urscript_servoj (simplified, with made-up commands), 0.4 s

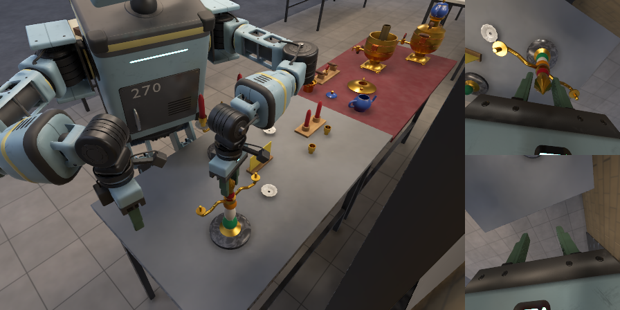R joints 103 43 -75 100 -93 102 -42, 497 -222 1042, 1 -1 -100, 99 14 1, 54. L joints 110 16 -95 91 90 -85 -77, 483 31 977, 1 0 -100, 49 -87 1, 38. Torso joints 467. Base. Camera 932 -219 1565, -64 37 -68, 50 87 0
right: servoj([1.8053, 0.7432, -1.3163, 1.7457, -1.6157, 1.7750, -0.7252])
right: rq_move(129)
left: servoj([1.9125, 0.2871, -1.6558, 1.5812, 1.5794, -1.4853, -1.3413])
left: rq_move(167)
set_torso([0.467])
set_base([0.000, 0.000, 0.0000])

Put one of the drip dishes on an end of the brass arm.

right: servoj([1.8028, 0.7430, -1.3175, 1.7446, -1.6167, 1.7735, -0.7260])
left: servoj([1.9234, 0.2817, -1.6727, 1.5752, 1.5902, -1.4777, -0.4295])
